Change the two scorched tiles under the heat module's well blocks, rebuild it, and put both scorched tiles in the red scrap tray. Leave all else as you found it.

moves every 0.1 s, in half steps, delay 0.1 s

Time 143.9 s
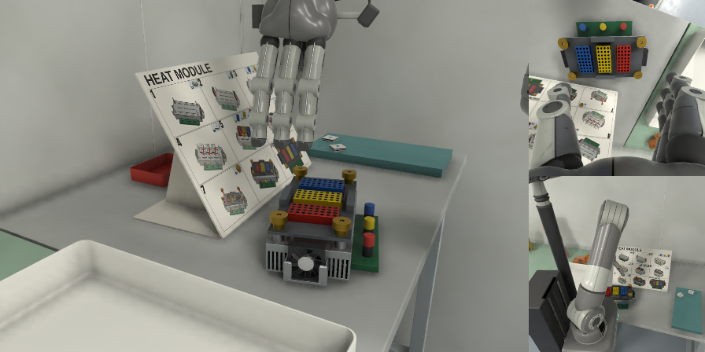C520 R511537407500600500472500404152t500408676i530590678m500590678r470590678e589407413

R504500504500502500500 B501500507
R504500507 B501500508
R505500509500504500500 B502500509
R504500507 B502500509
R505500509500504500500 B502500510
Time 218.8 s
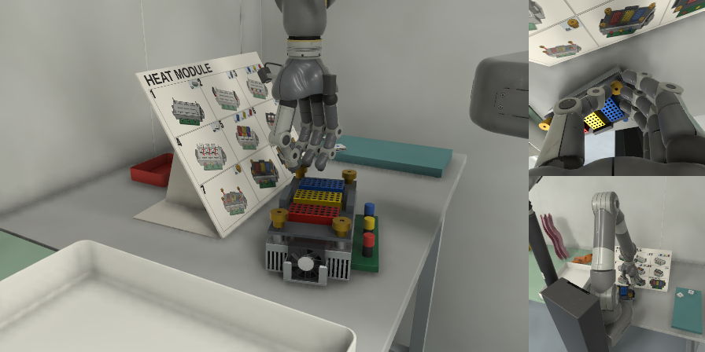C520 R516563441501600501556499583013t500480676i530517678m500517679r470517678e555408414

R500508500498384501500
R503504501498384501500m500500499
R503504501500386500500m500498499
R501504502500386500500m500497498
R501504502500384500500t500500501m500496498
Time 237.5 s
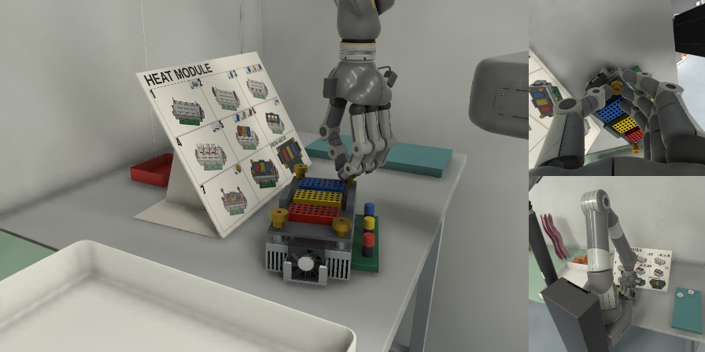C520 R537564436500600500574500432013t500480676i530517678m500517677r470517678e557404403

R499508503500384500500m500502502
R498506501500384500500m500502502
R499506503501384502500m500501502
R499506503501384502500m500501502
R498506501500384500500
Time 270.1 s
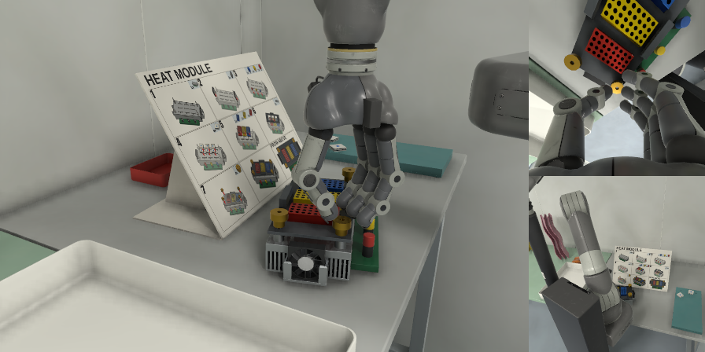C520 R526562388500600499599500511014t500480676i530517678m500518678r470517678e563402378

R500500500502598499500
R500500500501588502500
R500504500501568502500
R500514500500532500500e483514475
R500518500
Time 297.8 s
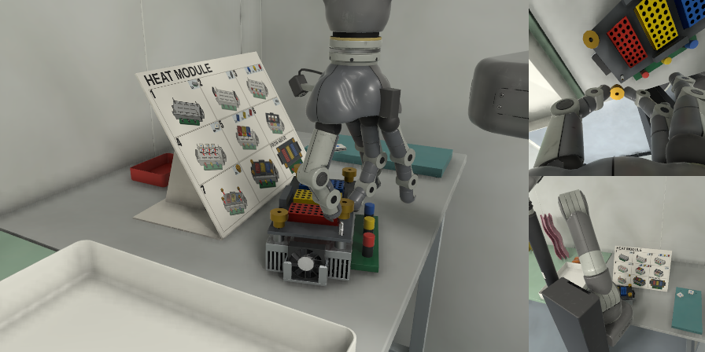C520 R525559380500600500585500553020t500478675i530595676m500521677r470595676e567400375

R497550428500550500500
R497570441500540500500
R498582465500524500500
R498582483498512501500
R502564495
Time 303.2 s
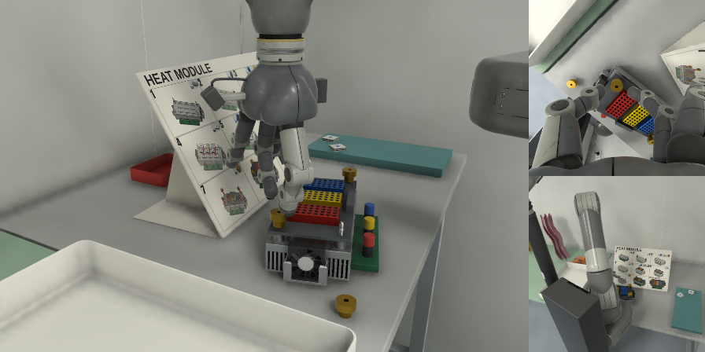C520 R504562393500600500464500593036t500469675i530622660m500529678r470622660e552407392

R500528500
R501514502
hold
hold
hold
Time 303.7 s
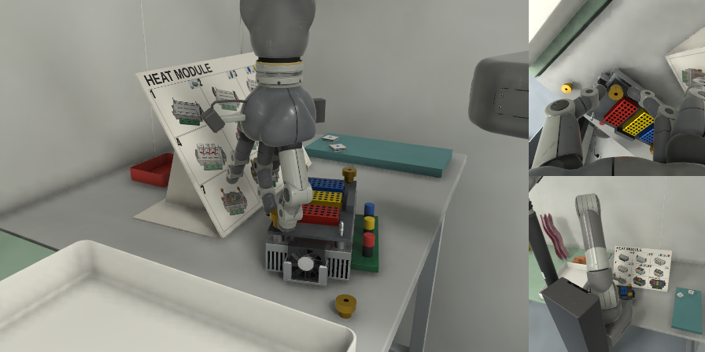C520 R504566393500600500464500593036t500469675i530622660m500529678r470622660e549409392

Rt500503500i500503497m500497500r500503497
Rt500511500m500489500
Rm500489500
Rt500501500i500503497m500498499r500503497
Rt500503499i500501499m500494498r500501499
Rt500507497i500497502m500487495r500497502
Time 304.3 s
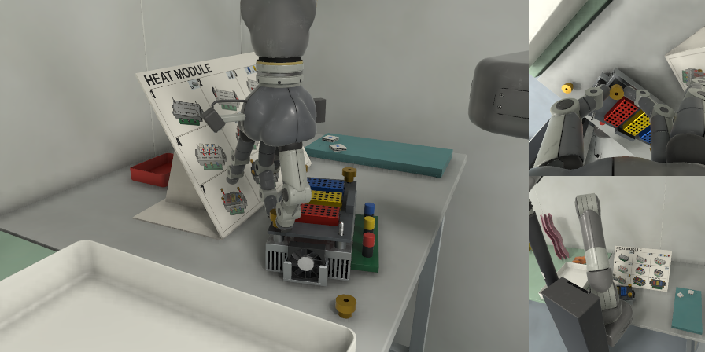C520 R504566393500600500464500593023t500475676i530621661m500522678r470621661e549409392

R500500500500492500500t500510496i500494505m500484494r500494505
R502498499500460500500i500493505m500487495r500493505
R500498500500426500500t500511497i500495504m500486495r500495504
R501498502500412500500i500496503r500496503
R500500500500410500500i500494504r500494504
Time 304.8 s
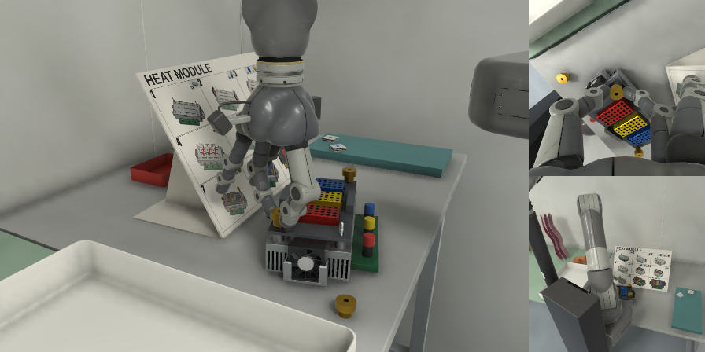C520 R504566393500600500431500573019t500477675i530611668m500519677r470611668e549409396

R500498500500410500500i500497502m500485495r500497502
R500498500500410500500
R501498502500410500500i500499501r500499501
R501498502500416500500
R500492500500448500500
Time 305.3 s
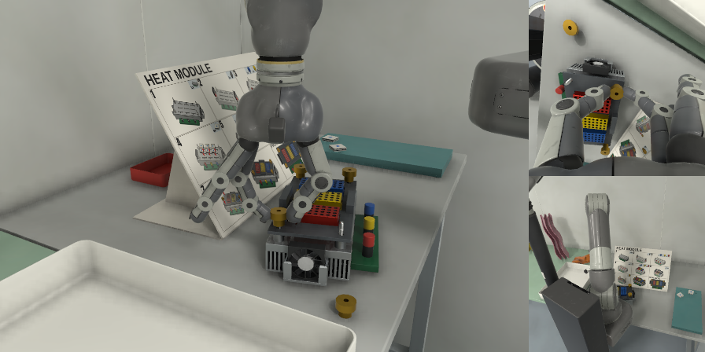C520 R504566393500600500400500494019t500478675i530608671m500520677r470608671e549409404

R500482500i500501499r500501500
R500472500
R501468502
R501478502i500497502m500484494
hold
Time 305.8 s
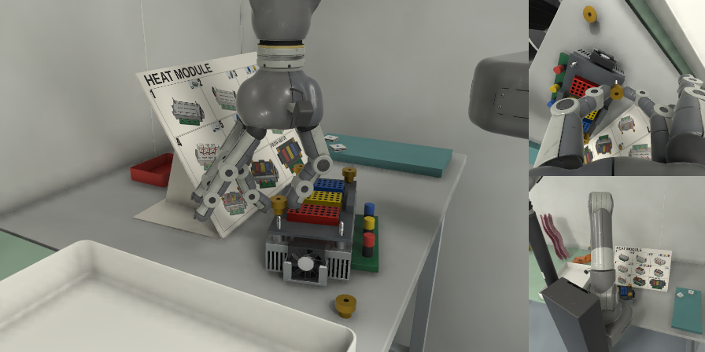C520 R504560393499600500402500480019t500478675i530608670m500520677r470607671e554406405

hold
hold
R488494490500518500500i500501499
R476492479500540500500
R460504464500564500500i500500499
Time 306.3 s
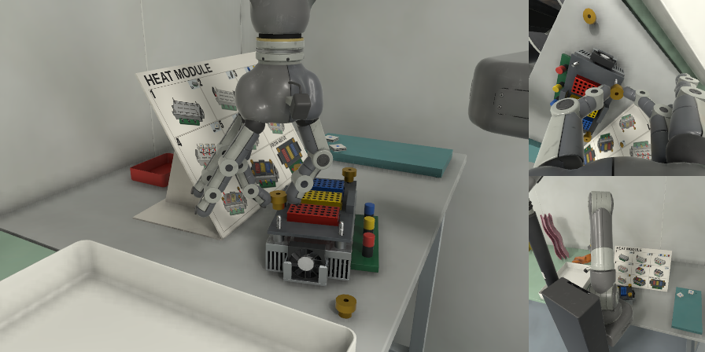C520 R502559391500600500401500490019t500478675i530604672m500520677r470607671e554406403

R449524456500580500500i500498501
R450550458500576500500i500496502
R461572466500562500500i500494503
R477584480499538503500
R489582492499518503500
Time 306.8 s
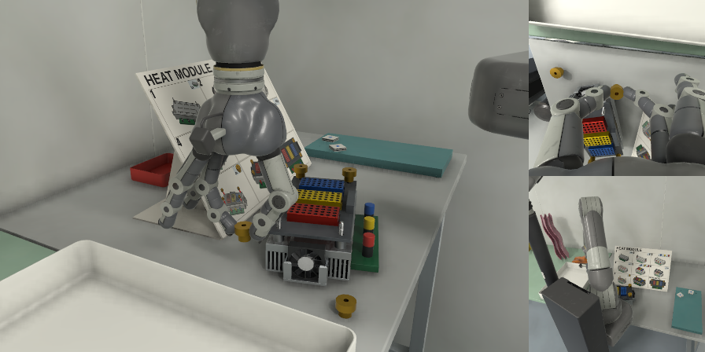C520 R491571381501600500414501551019t500478675i530600674m500520677r470607671e537419392

R496564497t500509497i500496501
R500544500
R503520501
R503506501
hold
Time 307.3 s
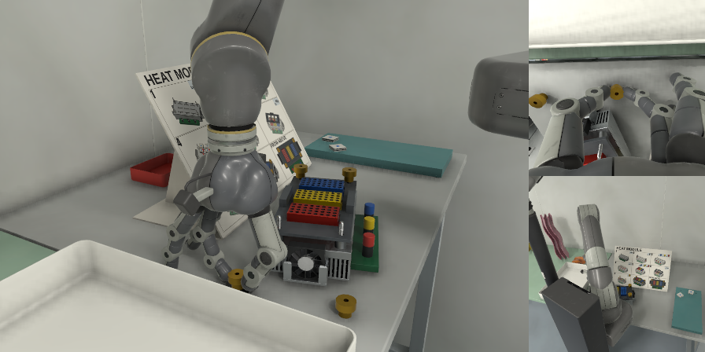C520 R490584381500600500417500555019t500478675i530595676m500520677r470607671e531426390

hold
Rt500507498m500488496
Rt500502499m500496499r500501500
Rt500499500m500501500
Rt500498500m500502500
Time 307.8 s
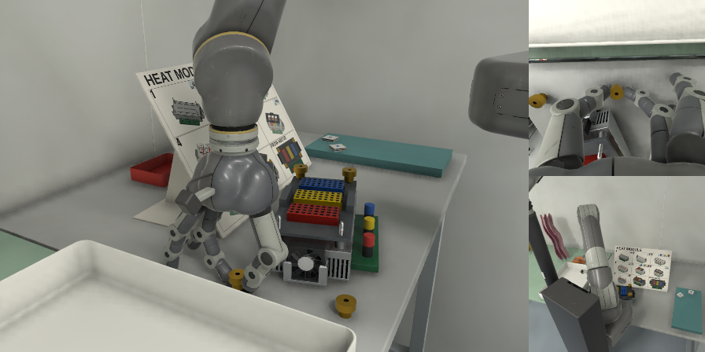C520 R490584381500600500416500555020t500477675i530595676m500520678r470607671e531426390

Rt500497500m500503500r500501500
Rt500496500m500504500
Rt500494500i500513493m500507500r500508494
Ri500520489r500512491
Rr500512491
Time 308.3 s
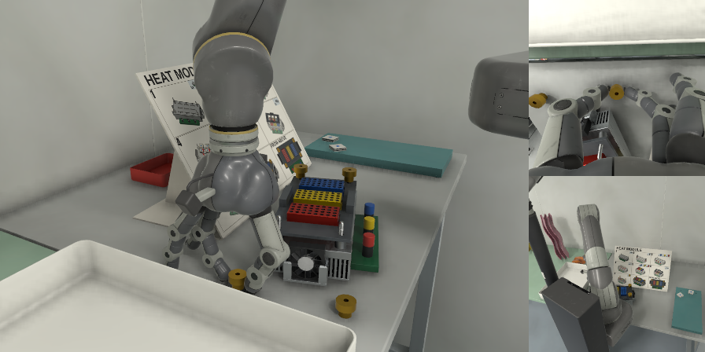C520 R490584381500600500416500555031t500472676i530601673m500526678r470610668e531426390

Ri500514491r500510492
Ri500511491r500507494
Ri500509493
R500498500i500506495
hold
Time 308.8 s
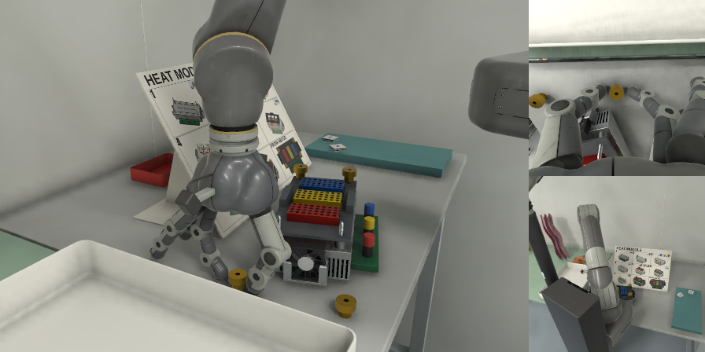C520 R490584381500600500416500555036t500469676i530623658m500529678r470624658e531426390

Ri500501499
hold
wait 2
R500480500
R501458502
R503438505500504500500
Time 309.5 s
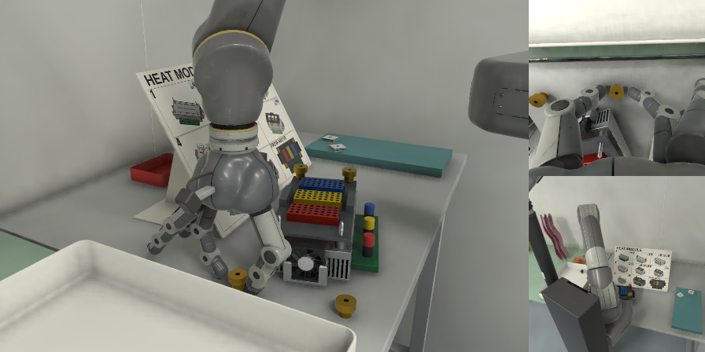C520 R490581381500600500416500555036t500469676i530624657m500529678r470624657e534422391

R505426511500510500500
R511420526500526500500
R520420544499544498500
R528436564499564498500
R534456581499580498500
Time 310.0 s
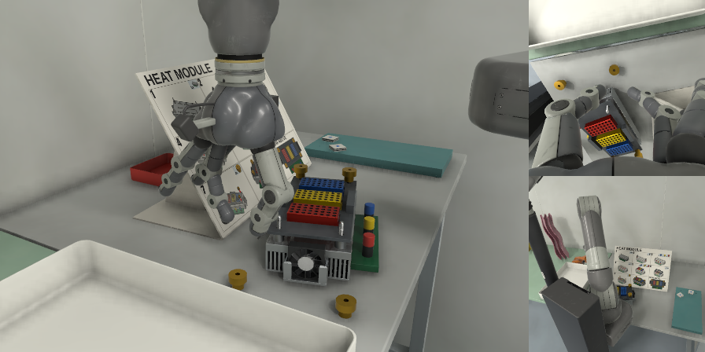C520 R493561388499600500433500575036t500469676i530624657m500529678r470624657e550408394

R536478589499590498500
R539492595501592497500e522486520
R541498596502594499500
R541500594500594500500
R541500594500592500500
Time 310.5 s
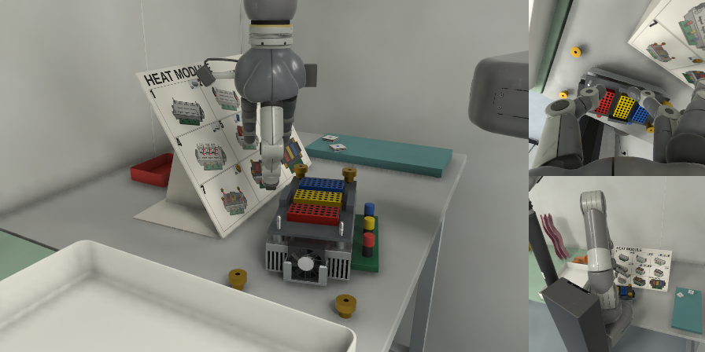C520 R504556413500600500515500599036t500469676i530624657m500529678r470624657e556404400

R538500593502592499500
R538500593502590499500
R537502587502584499500
R528508564500564500500
R518514540500540500500
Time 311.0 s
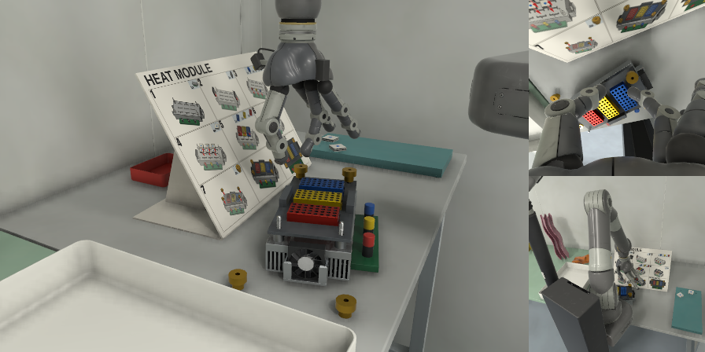C520 R514557438499600500584501555036t500469676i530625657m500529678r470624657e556405405

R507510519502518499500
hold
hold
R503500501
hold
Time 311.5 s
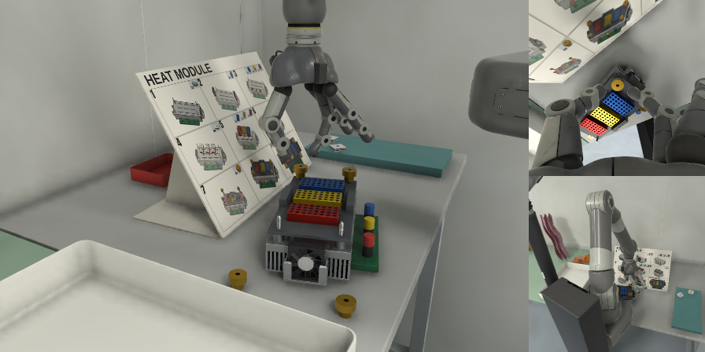C520 R515558441500600500590500544036t500469676i530625657m500529678r470624657e555406405

R500500500
hold
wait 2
R500520500
R500538500
R500538500
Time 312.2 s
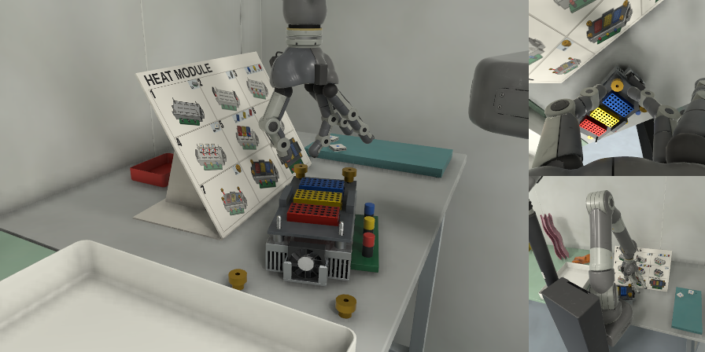C520 R515561441500600500590500544036t500469676i530625657m500529678r470624657e552408407

R500528500
R502514499
hold
hold
Rt500504500m500497500
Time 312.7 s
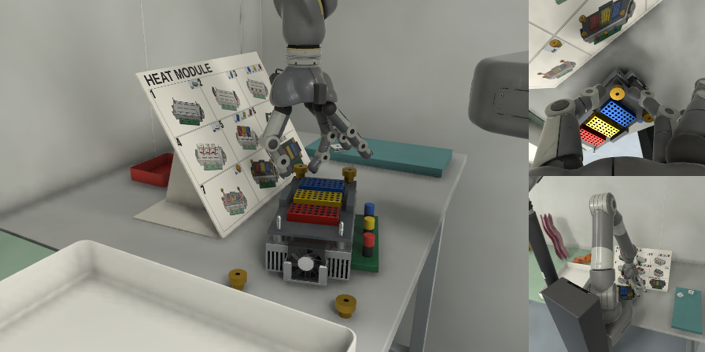C520 R515566441500600500590500544036t500469676i530625657m500529678r470624657e549410408

Rt500511500m500489500
Rt500511500
Rt500501500m500498500
Rt500504498i500496503m500493497r500497503
Rt500508497i500493506m500487495r500493506
Rt500511496i500492506m500484494
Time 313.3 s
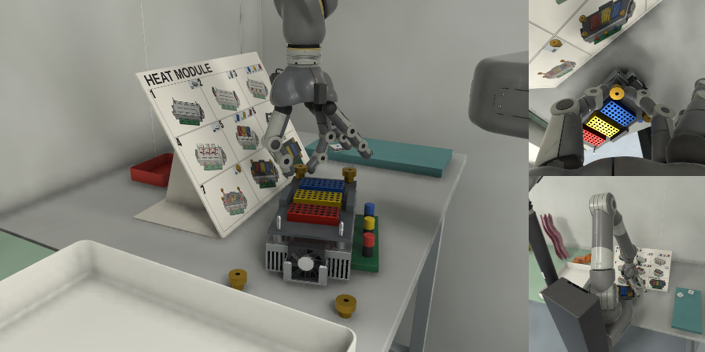C520 R515566441500600500590500544022t500476675i530622659m500522677r470623658e549410408

R500500500i500492506r500492506
R500500500500494500500t500510497i500492506m500484495r500492506
R500500500500462500500i500492505r500492506
R500498500500428500500i500492505r500492505
R501498502500412500500i500492505m500484494r500492505
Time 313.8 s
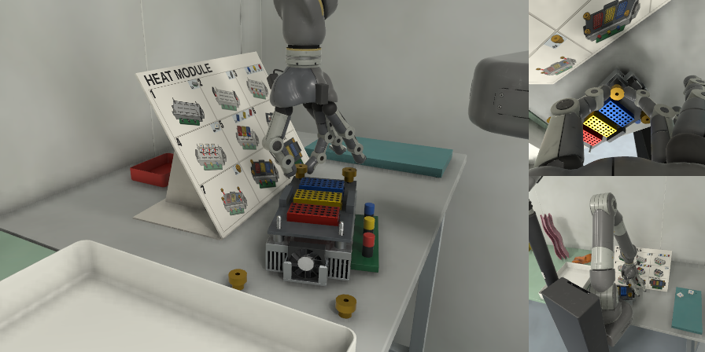C520 R515566441500600500579500561019t500478675i530610668m500521677r470611668e550410411

R500496500500416500500i500492505r500493504
R500490500500448500500i500492504r500492504
R500482500i500491504
R500472500i500493504r500494503
R500468500r500494503
